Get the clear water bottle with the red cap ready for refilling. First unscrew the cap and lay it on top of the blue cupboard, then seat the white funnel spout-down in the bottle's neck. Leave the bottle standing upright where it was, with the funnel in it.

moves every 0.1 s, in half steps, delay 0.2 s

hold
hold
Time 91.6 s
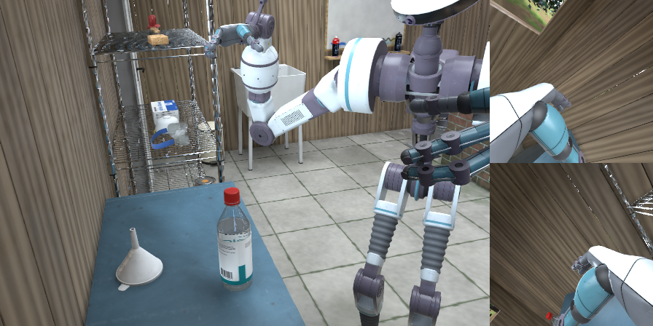C523 R494536556513531406401497486119t521486652i530630654m506630655e521629648 L559544379413523544538475589119t521513652i530370654m506370654e670621416

Li501500500m501500500
Li503500500m502500500
Li503500500m503500500
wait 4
L499500502i501501501
R505504498498494495500t500503501i500497501m500496500 L492502510497506498500t500497501i501506501m500504500
R515508497497486489500t500507501i500493501m500493500 L487506520493514496500t500493501i500510501m500507500
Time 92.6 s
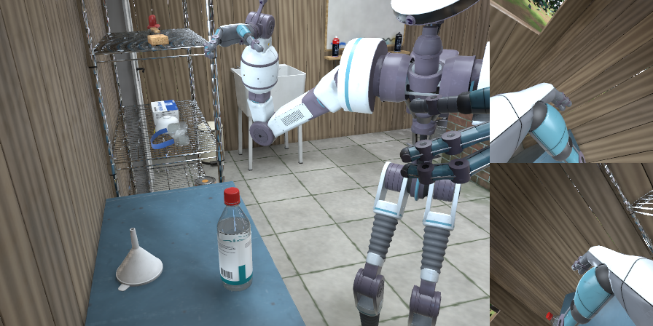C523 R494536556513531406401497486119t521486652i530630654m506630655e521629648 L559544379413523544538475589119t521514652i533371654m509370654e670621416

R526516494495476481500t500510501i500490501m500490500 L473510536488524493500t500490501i500511500m500510500
R537522491492468473500t500508502i500495501m500497500 L462512552481534489500t500489500m500511500
R546528487490458465500t500501500i500501500 L450516568476546486500t500490500i500505499m500511500
R553532486488452459500t500501500i500499500m500498500 L442520580473552483500t500490500i500507500m500511500
R558536482488448456500t500507501i500495501m500496500 L436522586470556481500t500490500i500510500m500511500
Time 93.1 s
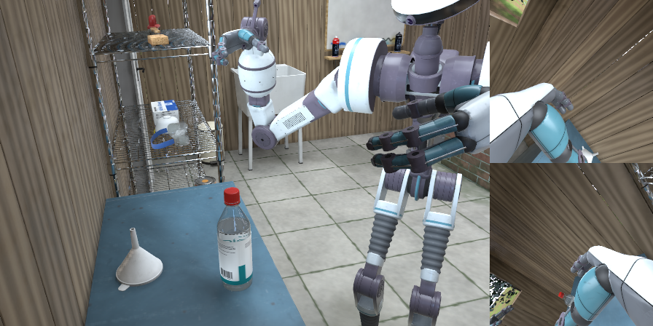C523 R502539554536522409407513466105t521496654i530621655m506622655e523633646 L553547389426535558556482581097t522501653i534384655m509382654e667618415

R561538481488446456500t500521502i500487502m500491500 L434522589469558482500t500489500i500511500m500511500
R563538482486444455500t500499499i500501499m500499500 L436522590469558482500t500489500i500511500m500511500
R565540481486446455500t500499499i500502499m500499500e547554469 L436522590470558483500t500489500i500511500m500511500
R567540478488446456500t500488498i500506498m500503500e552554469 L434520585468558487500t500490500i500505500m500505500e426434502
R567540478488446456500 L436522579469558490500t500498500i500505500m500505500e447416493
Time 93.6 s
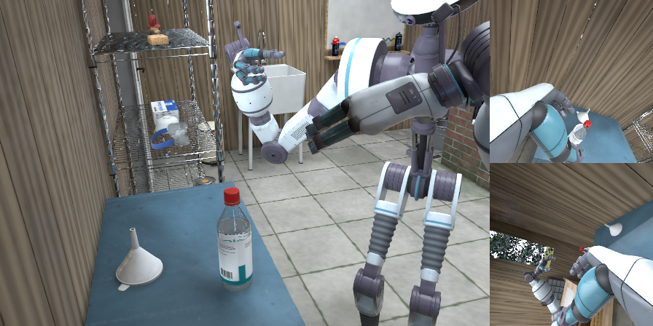C523 R521548550578488438445537425090t521505655i530615656m506617655e531646639 L537554414471563572588489545065t521485653i533400655m509400655e650605412

R565538479488446456500 L438524566472558493500t500498500i500503500e460402489
R561536481489444457500i500501500 L440528558474560497500i500502500m500501500e456400496
R545534486487444461500 L440528551474560502500t500489499i500505499m500505499e449400506
R523532492485442464500 L440528547475560504500t500499500i500501500m500501500e435410519
R499526502484440471500 L441530545475560504500t500496500i500503500m500503500e428418531
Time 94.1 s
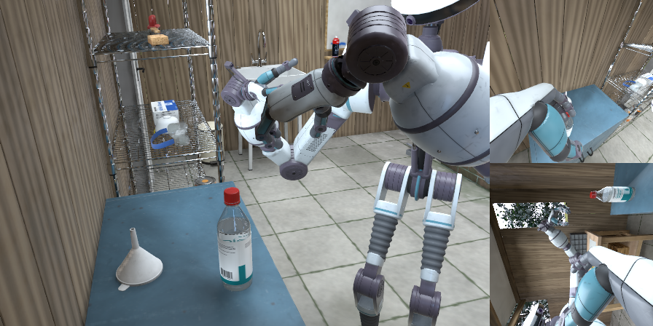C523 R539556547585449486506537407102t521497653i530619655m506619654e547661629 L522562433514581556599488493052t522479653i533406655m509406654e634582411

R482522508482440474500 L441530545475560504500t500503500i500498500m500498500e418430544
R471518511482440474500 L445526541477560508500t500502500i500499500e418434548
R469516515482438474500 L449524538481560510500e428436551
R471514516481438476500 L458514527484560516500e444434547
R472514517479438477500 L462510518488560521500e458438543
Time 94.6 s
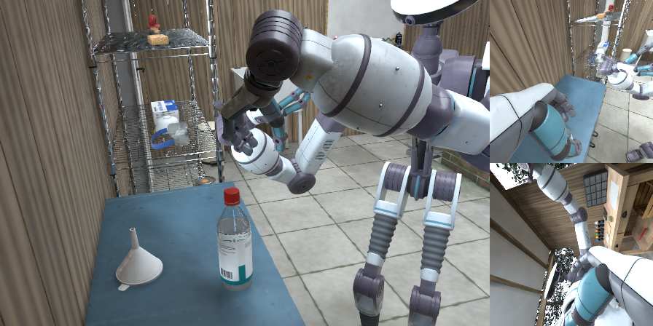C523 R535561551559429538564512424102t521497653i530619655m506619654e550669614 L507571443533592522580485442049t521477653i533407655m509407654e614561421

R472514517480438475500 L468506505494560527500e468444537
R474512518480438475500 L471502498500558530500e471452532
R473512519480438475500 L474504493502556529500e477456533
R473512519481438473500 L477510492502552526500e474468534
R476512519480440475500 L481512494501542523500e479482525
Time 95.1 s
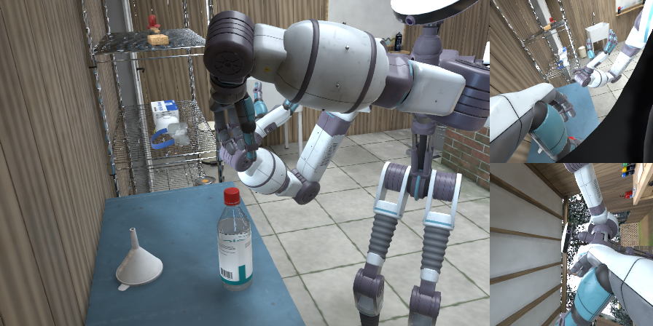C523 R525565557508432572595482473102t521497653i530619655m506619654e551674600 L497573445517598501539494408050t521477653i533407655m509406654e601545432

R478516511480442475500 L487520495502532517500e481500517
R484520489478444474500 L491520495500522512500
R487528465478446474500 L495522497499512506500
R493536434477452476500 L499512497
R500546410475456475500
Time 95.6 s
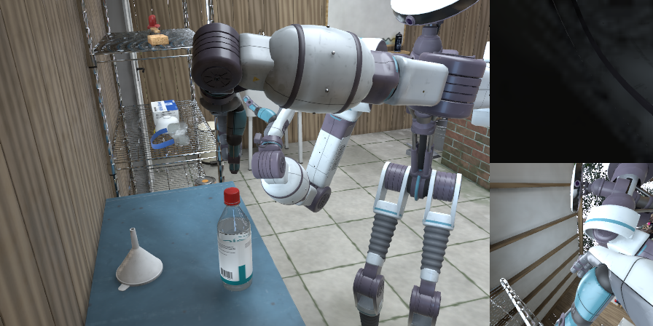C523 R516570558451452573586460531102t521497653i530619655m506619654e560678592 L492578443500600500508500400050t521477653i533407655m509406654e596542438

R503552392475460475500 L500500500500500500500
R503554383475462475500e554504395
R502554382475462475500e549498404
R502554382475462475500e541492415
R500556381475460475500e514490430
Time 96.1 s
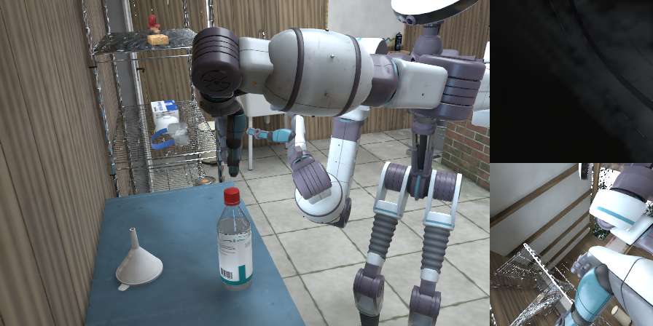C523 R514585530417482554555455570102t521497653i530619655m506619654e576682566 L492579443500600500507500400050t521477653i533407655m509407654e596543438

R499554383475460475500e496488441
R498556384475460475500e484486447
R498556384476460473500e480484450
R497558386476460473500e485486453
R495556385474460472500e501486453
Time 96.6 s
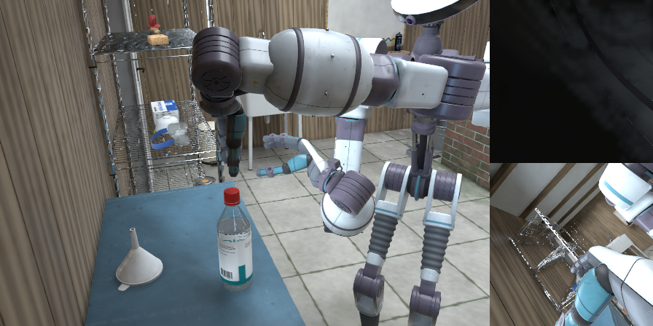C523 R514601496403512520515466593102t521497653i530619655m506619654e578679547 L492579443500600500507500400050t521477653i533407655m509407654e596542438

R494554387474460472500e510486457
R496554392476462473500e505488466
R496550404479466477500e492492477
R494542421483470481500e483492486
R494530444487478486500e481494494
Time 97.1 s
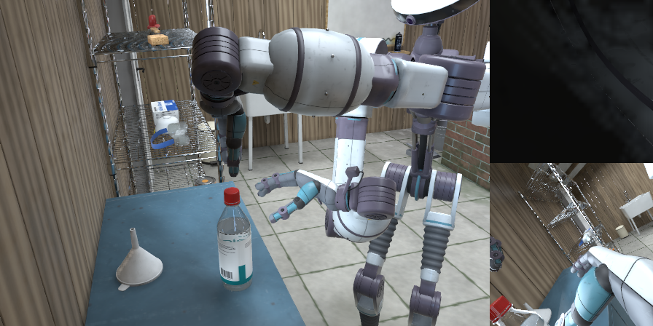C523 R513618464408535481476489597102t521497653i530619655m506619654e577675535 L492579443500600500507500400050t521477653i533407655m509407654e596542438

R496520466491486491500e483496497
R496508486497492494500e491498500
R497502496e497500501
hold
hold
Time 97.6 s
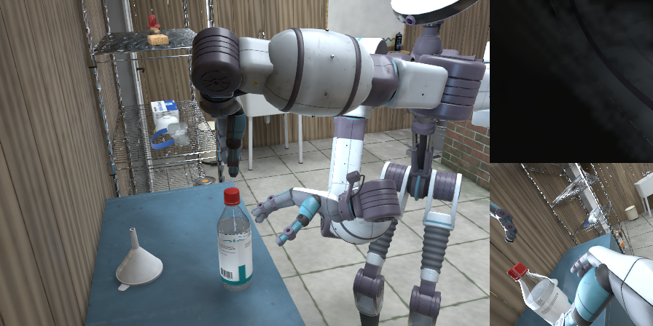C523 R513624451415541466462500593102t521497653i530619655m506619654e574673533 L492579443500600500508500400050t521477653i533407655m509407654e596543438

hold
R499500502
hold
R499500502
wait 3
R492500498
R483502493
R470506483
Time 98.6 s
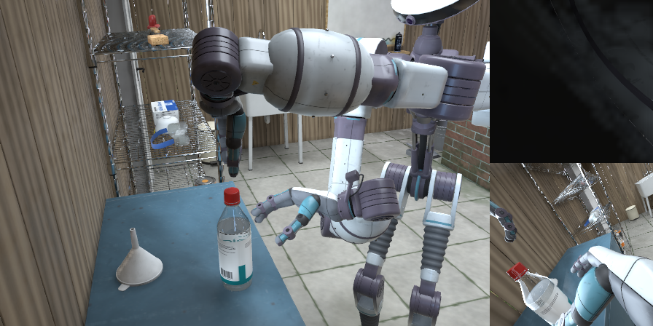C523 R513624452416541465462500592102t521497653i530619655m506619654e573674533 L492579443500600500507500400050t521477653i533407655m509407654e596543438

R460510478t500501500i500499500m500498500
R447512473t500505500i500495500m500495500e475490488
R440514469t500508500i500492500m500492500e469488485
R438512468t500510500i500490500m500490500e470488483
R440514471t500511500i500490500m500489500e474488485
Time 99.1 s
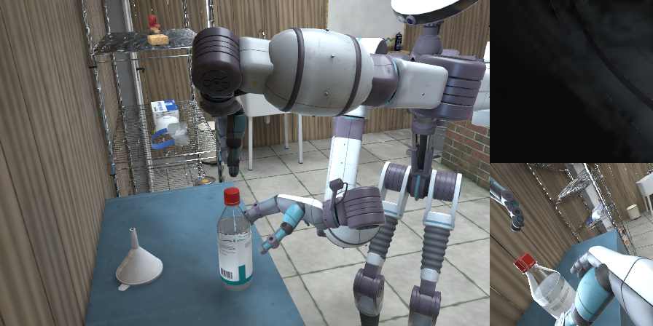C523 R502626446415541466462499593095t522500653i530616655m506616654e570672530 L492579443500600500508500400050t521477653i533407655m509407654e596543438

R447510475t500506500i500497500m500495500e477488487
R456508480t500507500i500495500m500498500e481490489
R468506484t501518499i500488499m500494499e486492492
R474506490t501530496i500479498m500489498e489494496
R482504495t499497500i500501500m500499500
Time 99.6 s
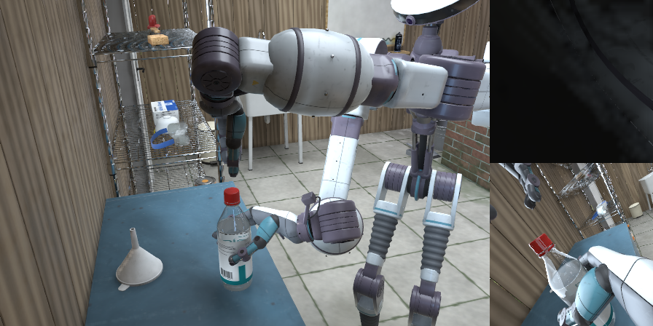C523 R488629439415541466462499593072t522513653i530605655m506606654e563668526 L492579443500600500508500400050t521477653i533407655m509407654e596543438

R490502497t499496501i500500501m500501501
R495502497t499487501i500507501m500502501
Ri500505500m500500501
Rt500495500
Rt500506500i500501500m500497500
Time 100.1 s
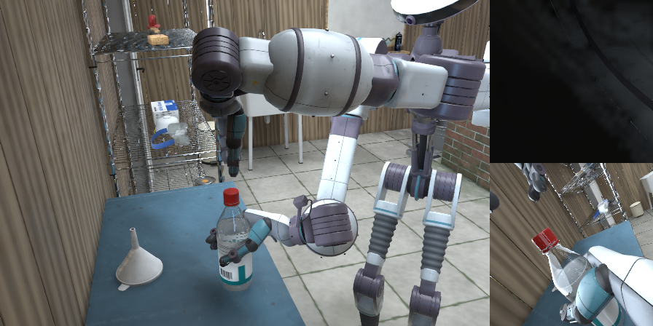C523 R484630438416541465462500592061t521518653i530599655m506601654e561667525 L492579443500600500507500400050t521477653i533407655m509407654e596543438

Rt500506500i500499500m500494500
Ri500499500
Rt500504500m500495500
Ri500501500m500494500
Rt500503500m500494500
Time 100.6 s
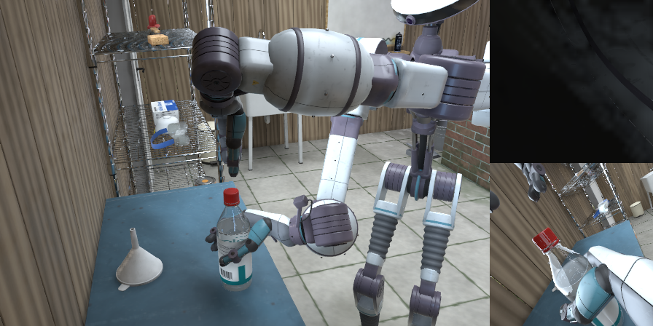C523 R484630438416541465462500592058t522520653i530602655m506596655e561667525 L492579443500600500507500400050t521477653i533407655m509407654e596543438

Rt500499500m500494500
Rm500494500
Rt500500499i500499500m500499500
Rt501513498i500492500m500496498
Rt502525495i500484499m500493497
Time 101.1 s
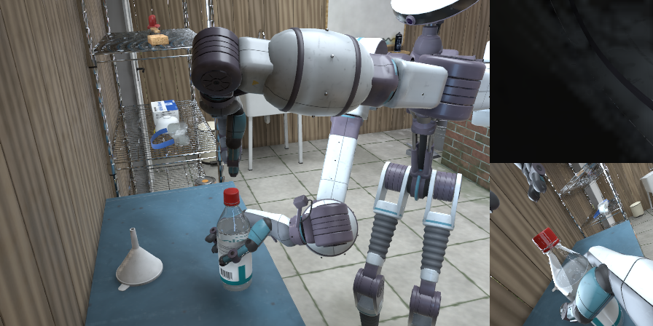C523 R484630438416541465462500592053t521522653i530603655m506588655e561667525 L492579443500600500507500400050t521477653i533407655m509407654e596543438

Rt502531492i500479497m500489496
R500500500t502526493i500484497m500489496
Rt501525494i500487498m500485496
R500500500500500500500i500492499m500485495
hold
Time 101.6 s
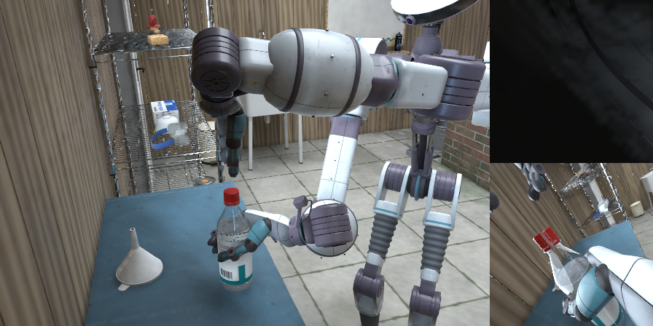C523 R484630437416541465462500592032t522534651i530587652m506587654e561667525 L492579443500600500507500400050t521477653i533407655m509407654e596543438

hold
hold
hold
R503500499
hold
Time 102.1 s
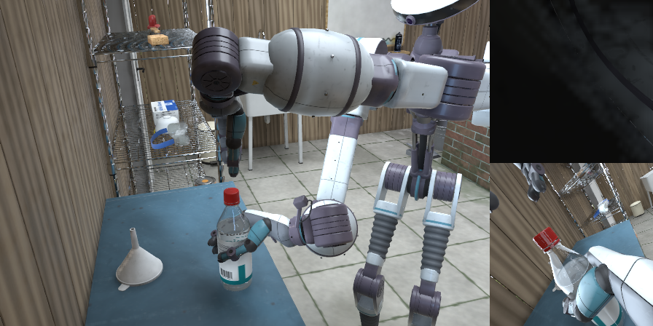C523 R484630437415540465462500592032t522533651i530587652m505586654e561668525 L492579443500600500507500400050t521477653i533407655m509407654e596543438

hold
hold
L499508497
L497518496
L496530495
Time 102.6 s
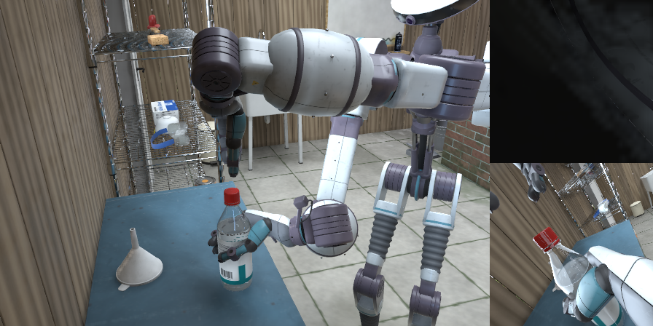C523 R484630437415540465462500592032t522533651i530587652m505586654e561668525 L492579443500600500507500400050t521477653i533407655m509407654e596543438

L497538494
L498542495
L499540497t500498500i500502500m500501500
L499536497t500495500i500505500m500504500
L499530497e503510495
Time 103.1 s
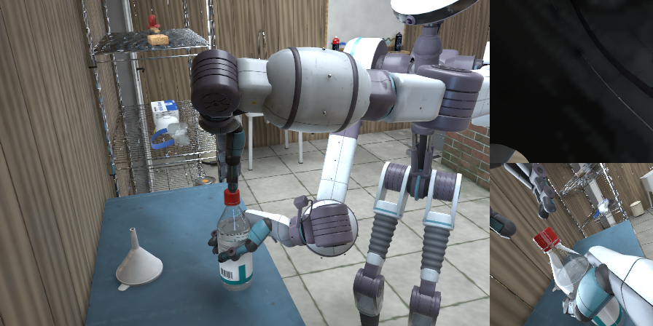C523 R484630437415540465462500592032t522533651i530587652m505586654e561668525 L491588442500600500507500400050t521477653i533407655m509407654e595547438

L500520500t500496500i500505500m500504500
L502512501t500497500i500505500m500504500
L500504500t500497500m500504500
Ri500494500m501485495 Lt500497500m500504500
Lt500495499i500503499
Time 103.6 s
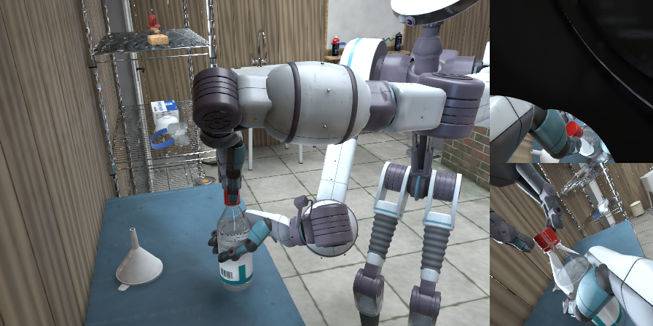C523 R484630437415540465462500592032t522533651i530587652m505586654e561668525 L491594442500600500507500400037t522471653i533415655m509412654e596551436

Lt500501500i500501500m500500501
Lt500498500i500504500m500503500
Lt500502500m500504500
Lt500501500i500504500m500505500
Li500499500m500505500
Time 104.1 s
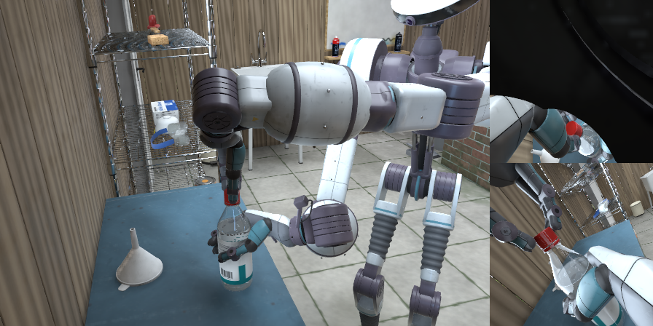C523 R484630437415540465462500592033t522533651i530588653m506585654e561668525 L491594442500600500507500400030t522469653i533418654m509416654e596551436

Lt500493499i500503499m500502499
Lt501481496i499508498m500507497
Lt502472492i498513496m500511494
Lt502479495i499510497m500510496
Lt502479495i498511497m499511496
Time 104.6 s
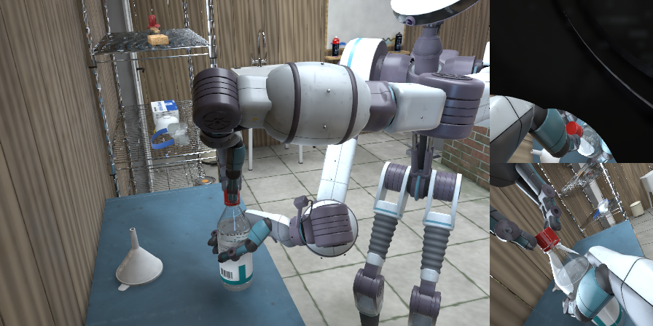C523 R484630437415540465462500592033t522533651i530588653m506585654e561668525 L491594442500600500507500400026t522467653i534421654m509419654e596551436

hold
Lt502479494i498511497
Lm500511496
Lt502476493i498513496m500512495
L500500500502492501500t502477493i498512496
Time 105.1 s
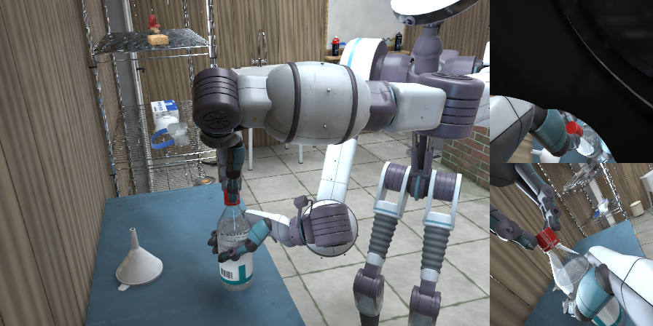C523 R484630437415540465462500592033t522533651i530588653m506585654e561668525 L491594442500600500507500400025t521466653i533421654m508420654e596551436

L500500500502480501500t502479494i498511497m500511496
L503500499500470500500t502478494i498512497m500512496
L501500498500462500500t504474492i498513496m499513495
L500500500502452501500t506471490i498514495m499516493e559494452
L500500500502442501500t508469490i498514495
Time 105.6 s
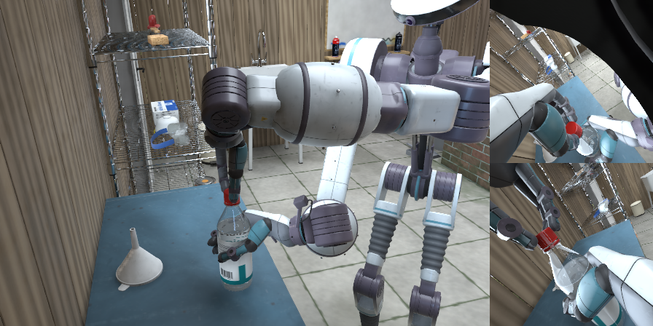C523 R484630437416540465461500592033t522533651i530588653m506585654e561668525 L491594442500600499524499403025t519466653i533422654m509419655e601551432

R503502499500502500500 L501500498501428503500m499517493e584476444
L500500500501416503500t514470490i498511496
R503502502 L501500498503416504500e581446461
L498498499502420505500t519469490m498518493
L498500499501424503500
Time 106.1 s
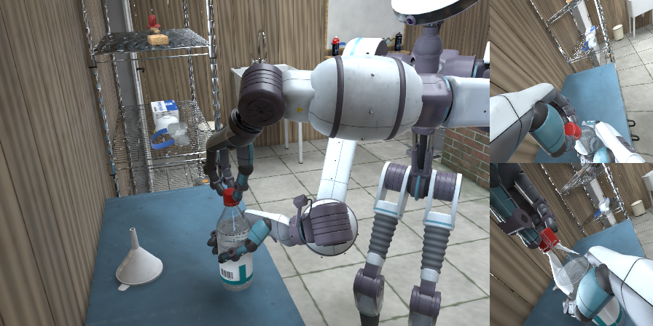C523 R484630437416541464461500592032t521533651i530588653m506585654e561668525 L492595442501600499571498430023t511465652i534426653m509418654e618546419

Re499500497 L499500502501430503500t508470490i496515495m499516493e530404512
L499500502501434503500
L500502500499436502500t502470490m501513495
L500502500499436502500e488394558
L499502502499436502500
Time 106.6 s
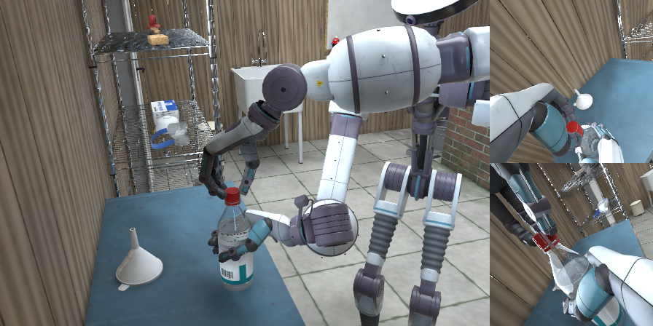C523 R484630437416540465461500592032t522533651i530588653m506585654e561668526 L491594442501600501600500498023t525465653i533421654m507422654e629523420

L499502502497432501500e468426565
Rm500485494 L500502500498428499500e468474537
L498502499498424499500e462516515
L499504497498416499500t501470490e448526519
L497504501498410499500e437546518
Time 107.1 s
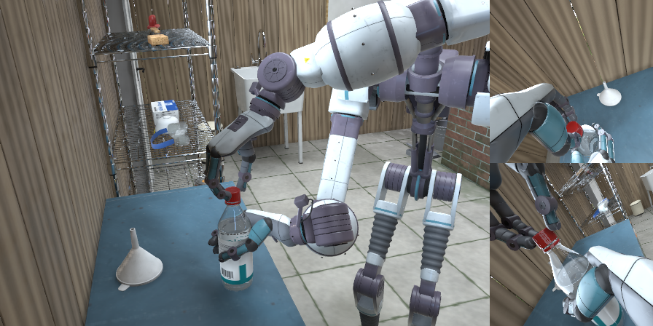C523 R484630437415540465462501592032t522533651i530588653m506585654e561668525 L492594442500600501581499558024t525465653i533421654m509421654e623504433

L496502503497420498500e437564511
L497504501497438498500e447568505
L501504498497464498500
L501504498497486496500
hold
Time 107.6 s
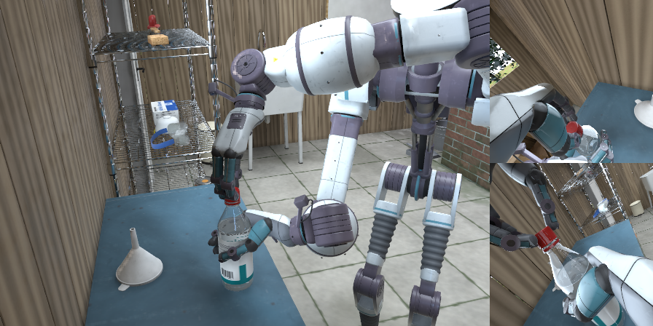C523 R484630437415540465462500592032t522533651i530588653m506585654e561668525 L491594442498600501530500596024t523465653i533421654m509421654e610517435

hold
Lt501475492i498514496m500512495
L501504498500500500500t500489497i499506498m500505498
Lt500501500i500499500m500500501
Lm500499500
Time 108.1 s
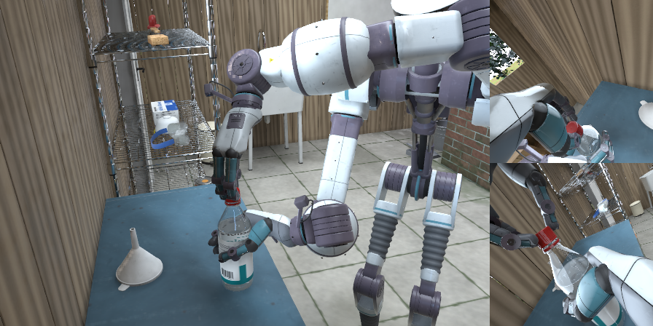C523 R484630437415540465462500592032t522533651i530588653m506585654e561668525 L491594442500600500524500597024t523466653i534421655m509421654e608518436

hold
Lt500500499i499499500m500499500
Lt500502500i499498500m500498500
Lt500505500i500494500m500493500
Lt499508501i500491500m500490500
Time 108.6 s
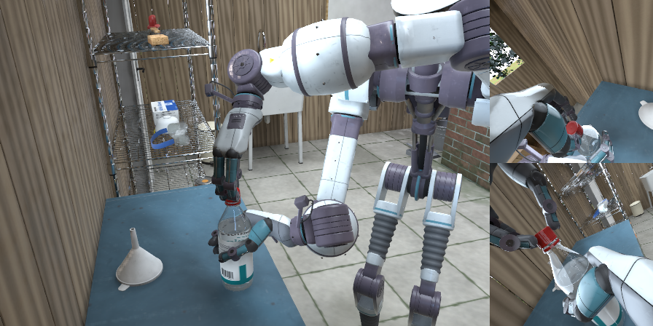C523 R484630437415540465462500593032t522533651i530588653m506585654e561668525 L491594442499600500524500597029t523468653i534418655m509419655e608518436

Lt499505501m500493500
Lt499501500i500497500m500498500
Lt499499500
L500500500500502500500i500501500e497508496
L498500499500520500500e517532470
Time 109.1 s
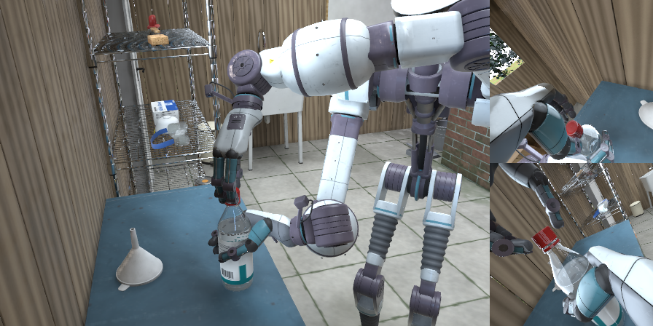C523 R484630437415540465462500593032t522533651i530588653m506585654e561668525 L492594442500600500524500597044t522474653i533410655m509410655e608518436

L498500499500544500500
Rm501484493 L502502497500570500500
L501498498500592500500
L501500498500596500500e571540439
L501500498502590501500
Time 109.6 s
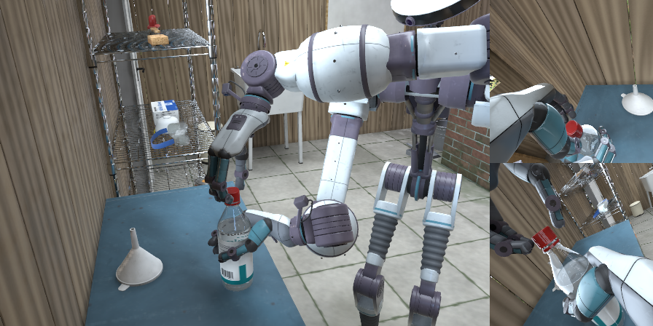C523 R484630437415540465462500593032t522533651i530588653m506585654e561668525 L491595442501600499560500580042t522474653i533411655m509410655e615524428

L499500497502584501500e548548458
L499502497502578501500
L499500497503572502500
L501502498503570502500
L499502497502570501500
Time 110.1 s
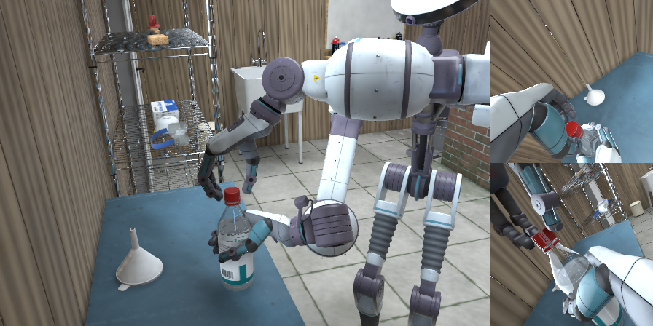C523 R484630437415540465462500592032t522533651i530588653m506585654e561668525 L491594442500600499599500512042t522474653i533411655m509410655e628536416

L498502499501570498500
L498502499501572498500
L498502499501576498500
L498502499501580498500t500499500i500501500m500501500
L499502502501586498500t500495500i500504500m500504500
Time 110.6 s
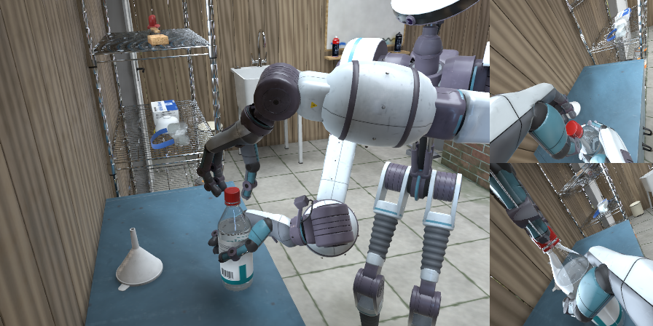C523 R484630437415540465462500592032t522533651i530588653m506585654e561668525 L492594441499600499585500448042t522474653i533411655m509410655e625553415

L499502502499594497500t500495499i500502499m500502499
L498502503499588497500t500499500i500501500m501501500e399482579
L497500505500574496500t499500500m501500500e414452580
L499496502499548497500t500489498i500506499m500506499e437452559
Lt500499500i500501500m500502500
